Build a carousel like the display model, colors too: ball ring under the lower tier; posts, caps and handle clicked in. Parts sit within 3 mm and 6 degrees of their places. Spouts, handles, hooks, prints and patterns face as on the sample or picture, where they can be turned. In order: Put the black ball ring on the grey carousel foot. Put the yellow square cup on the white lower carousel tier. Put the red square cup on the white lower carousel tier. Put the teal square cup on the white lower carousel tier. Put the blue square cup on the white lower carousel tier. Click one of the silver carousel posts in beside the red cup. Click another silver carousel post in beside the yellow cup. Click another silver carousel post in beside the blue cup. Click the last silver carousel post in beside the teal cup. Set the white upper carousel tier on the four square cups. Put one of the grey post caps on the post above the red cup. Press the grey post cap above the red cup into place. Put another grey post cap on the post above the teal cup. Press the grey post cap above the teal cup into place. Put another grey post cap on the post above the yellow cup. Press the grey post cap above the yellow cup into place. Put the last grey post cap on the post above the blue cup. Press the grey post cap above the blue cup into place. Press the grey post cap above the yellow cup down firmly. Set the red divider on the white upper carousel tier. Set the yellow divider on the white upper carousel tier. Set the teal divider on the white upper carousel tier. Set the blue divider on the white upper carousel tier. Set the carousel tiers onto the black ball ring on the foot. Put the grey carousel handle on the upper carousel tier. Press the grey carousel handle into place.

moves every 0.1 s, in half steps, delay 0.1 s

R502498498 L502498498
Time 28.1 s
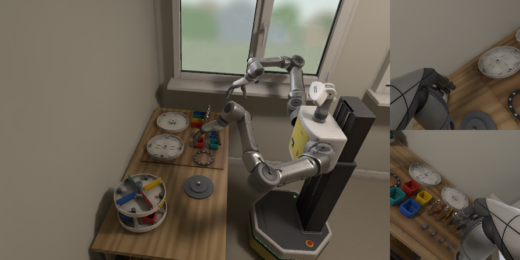C536 R576721643500600500400500505104t509490633i525612635m507613635r489613631e678675683 L522713511500600500600500495104t509510633i525388635m506387635r489387631e575694430

B503501499
B512504498
B524508496
B536512493
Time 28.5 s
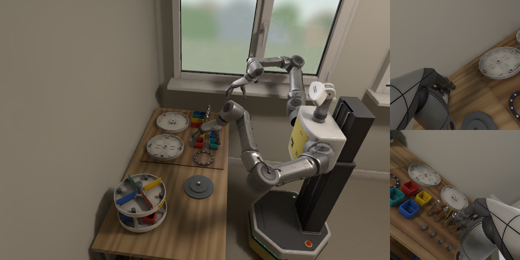C536 R573721643500600500400500506104t509490633i525612635m507613635r489613631e674675682 L518713511500600500600500494104t509510633i525388635m506387635r489387631e569694429

B545514491
B551516491
B554517491
B553517490
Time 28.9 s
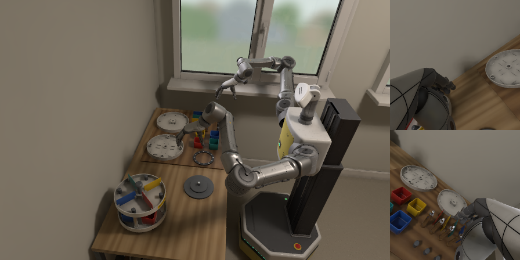C536 R553721640500600500400500508104t509490633i525612635m507613635r489613631e656675676 L494714510500600500600500492104t509510633i525388635m506387635r489387631e545694427

B549516490
B543514492
B535511494
B525508496
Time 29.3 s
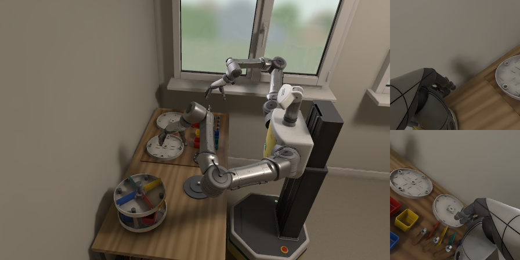C536 R536721638500600500401500511104t509490633i525612635m507613635r489613631e641675672 L475714509501600500599499489104t509510633i525388635m506387635r489387631e523693425

B512504497
hold
hold
hold
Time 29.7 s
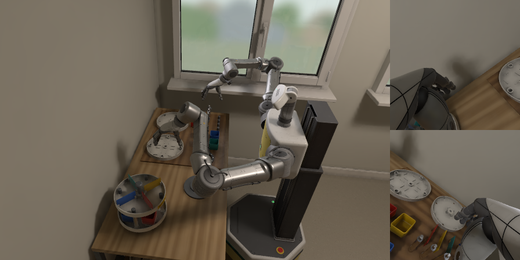C536 R535721638500600500401500511104t509490633i525612635m507613635r489613631e639675671 L473713510500600500599500489104t509510633i525388635m506387635r489387631e520693425

hold
hold
hold
hold
